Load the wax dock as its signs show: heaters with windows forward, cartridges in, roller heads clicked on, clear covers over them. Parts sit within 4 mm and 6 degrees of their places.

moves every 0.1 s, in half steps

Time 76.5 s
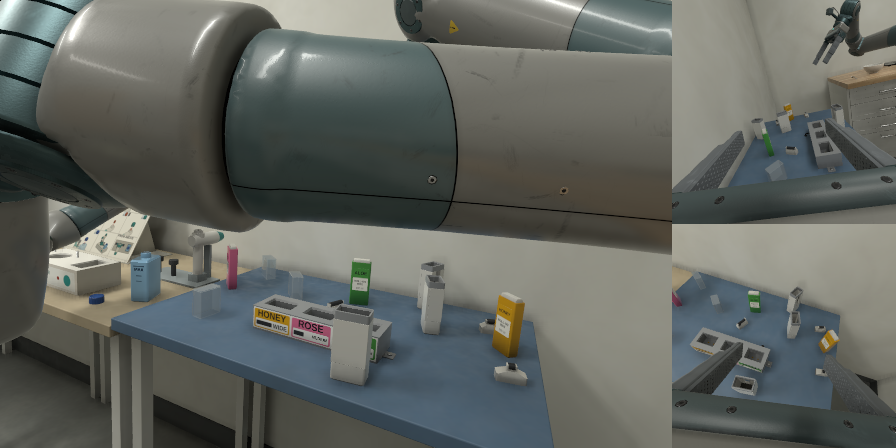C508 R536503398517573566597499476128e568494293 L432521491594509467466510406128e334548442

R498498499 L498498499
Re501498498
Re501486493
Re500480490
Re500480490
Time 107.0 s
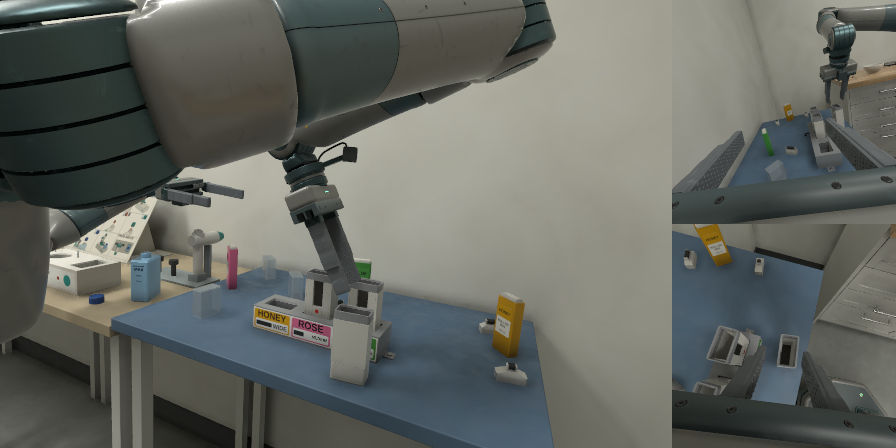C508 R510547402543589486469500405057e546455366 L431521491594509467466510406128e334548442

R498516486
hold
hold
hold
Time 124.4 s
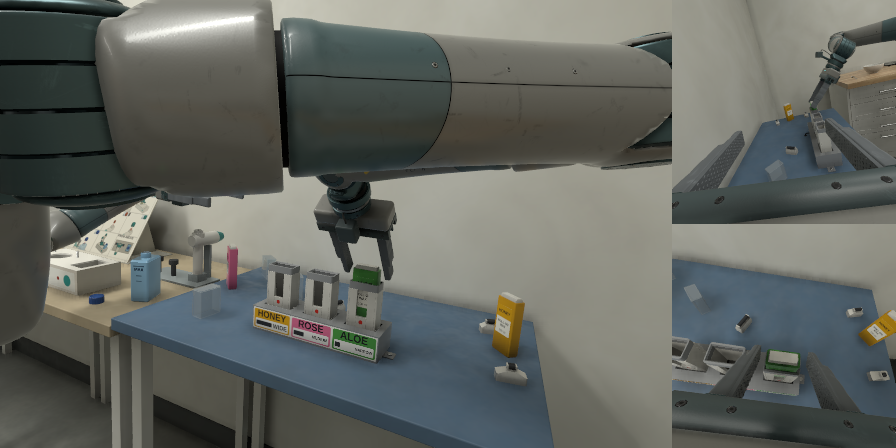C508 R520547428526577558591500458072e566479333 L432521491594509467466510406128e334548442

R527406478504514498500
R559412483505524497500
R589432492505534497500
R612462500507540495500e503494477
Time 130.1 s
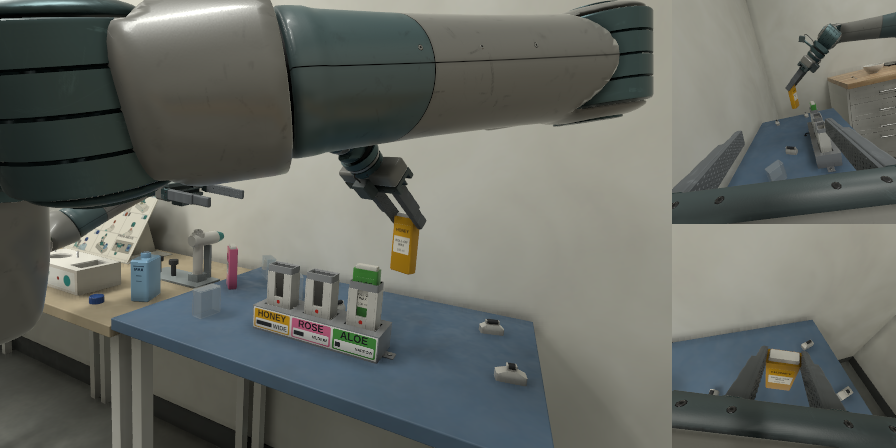C508 R538522442558562554568500427050e560469347 L431521491594509467466510406128e334548442

R371482514500472500500e471480559
R368484515500472500500e467482563
R368486515502472501500e460480566
R369490513502474501500e458484569
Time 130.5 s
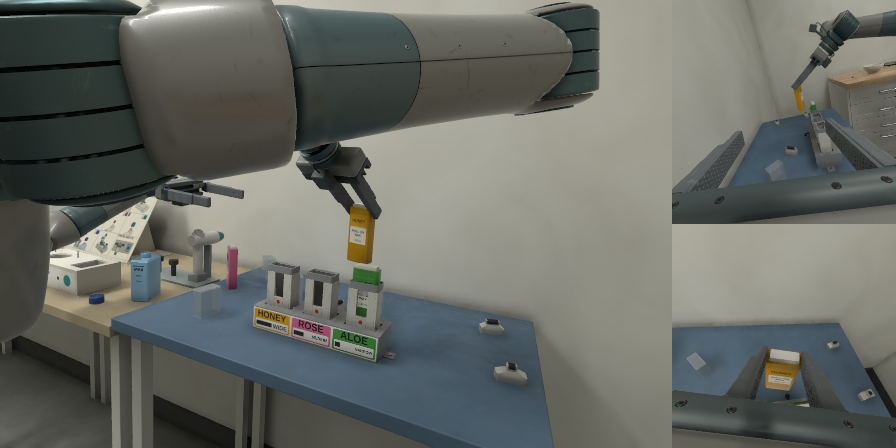C508 R515520445548562563580500439050e554465358 L431521491594509467466510406128e334548442

R369492513500474500500e453482572
R370496512500476500500e447486576
R376498511500478500500e442488576
R387502510500482500500e443492572
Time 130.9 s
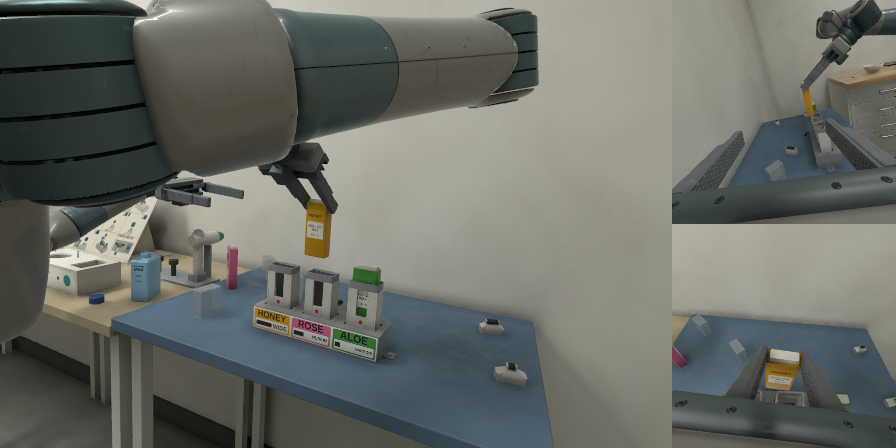C508 R492519448538561569588500452050e544462372 L431521491594509467466510406128e334548442

R405506506500486500500e447498563
R425508504500490500500e454500551
R455506502
R480502499
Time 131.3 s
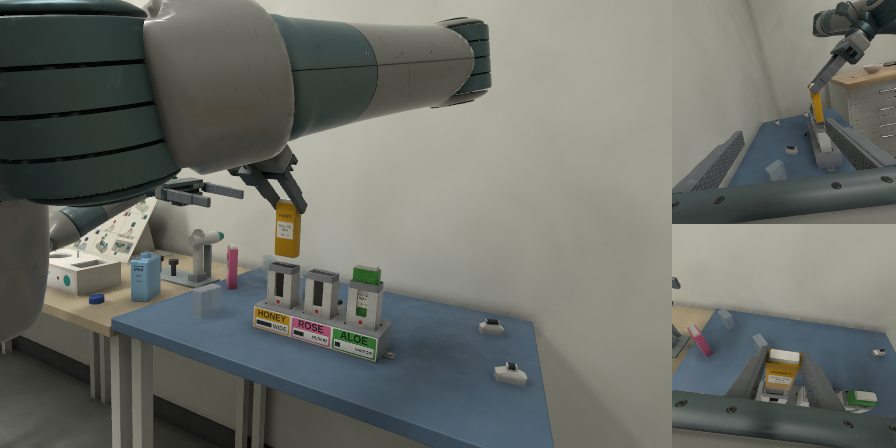C508 R477520449533561572591500458050e536461381 L431522491594508467466510406128e334548442

hold
hold
hold
hold
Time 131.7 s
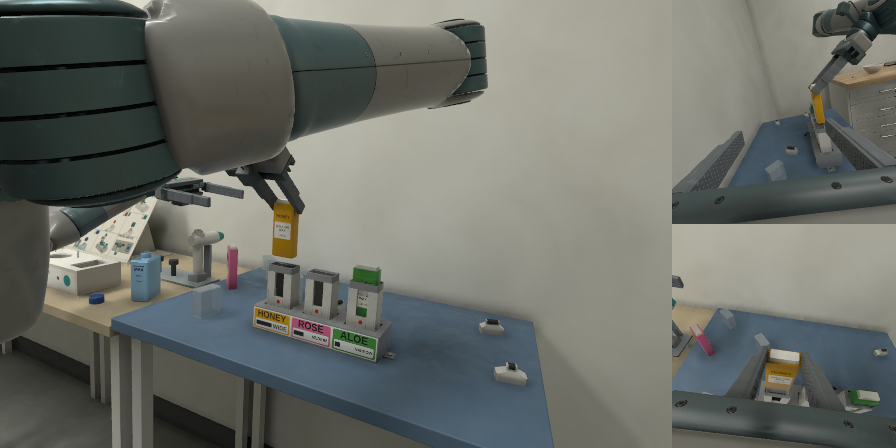C508 R477521449533562572591500458050e535461382 L431521491594508467466510406128e334548442

hold
R502498497
hold
hold
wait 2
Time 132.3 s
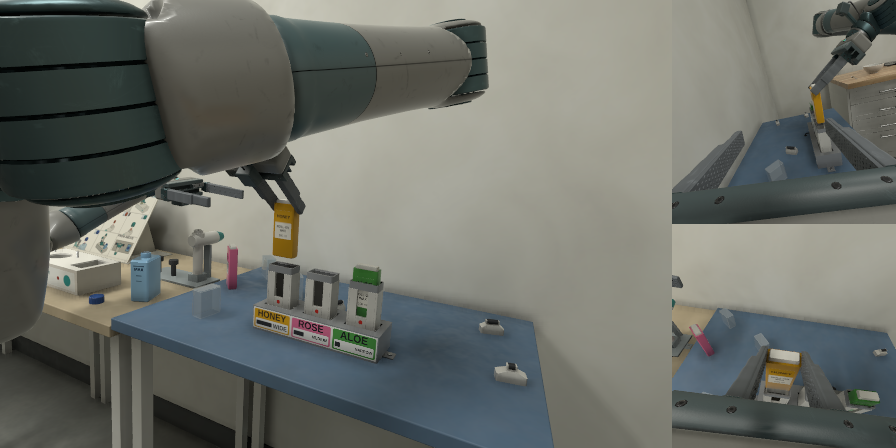C508 R477521449533562572591500458050e535461382 L431521491594508467466510406128e334548442

R501508496
R501518496499500502500
R501526496
R501526496
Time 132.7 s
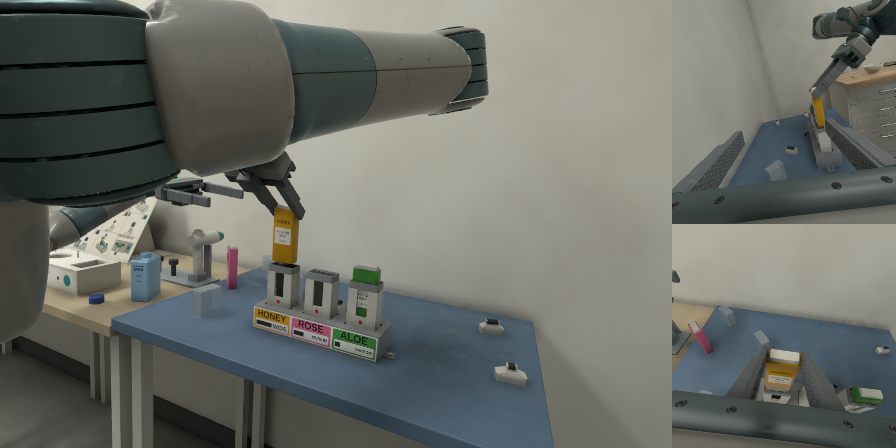C508 R477524449533562571591500458050e536463382 L431521491594508467466510406128e334548442

R500528497
R500536497
R500556497e503540512
R499576494497500500500e500550516
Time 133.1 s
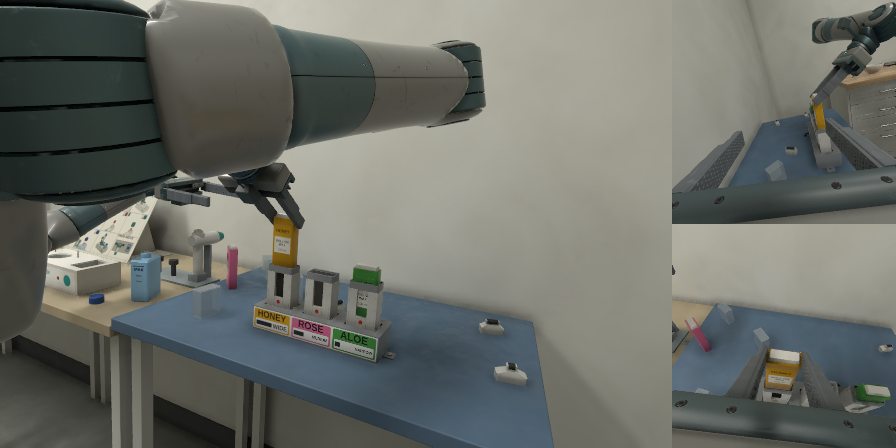C508 R477530449533561572591501458050e536467383 L431521490594508467466510406128e334548442

R500598497496500502500e498564519
R501602498e496568517
R500596497493500502500e503564512
R499584494493500502500e500558510
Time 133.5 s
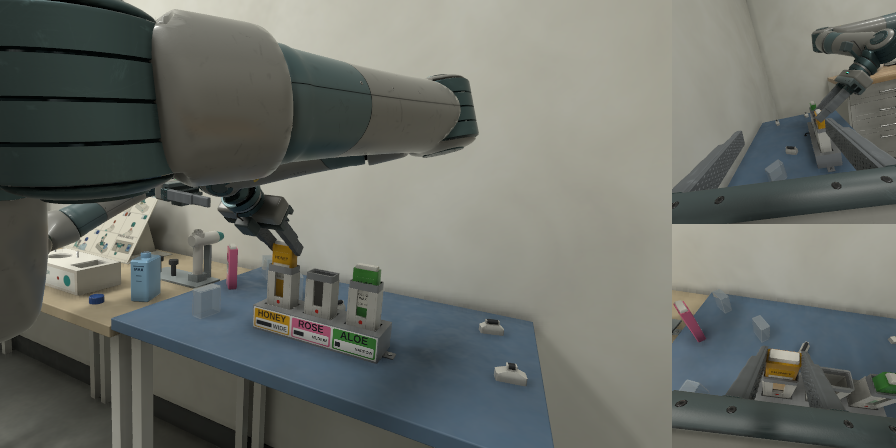C508 R477543449533561572591500458050e535477387 L431521491594508467466510406128e334548442

R499564494492500504500e502540504
R501542496
R501516496496500502500
R500504497497500500500
